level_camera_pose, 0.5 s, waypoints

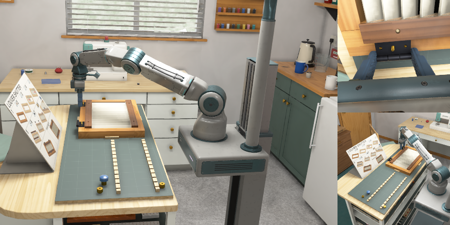R -414 650 1921, 0 100 0, 18 0 -98, 59. Base. Camera 708, 2 33 94, 100 -6 0
R396662730500600500518500402059 B500500500

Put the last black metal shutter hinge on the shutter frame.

R397662730500600500518500402074
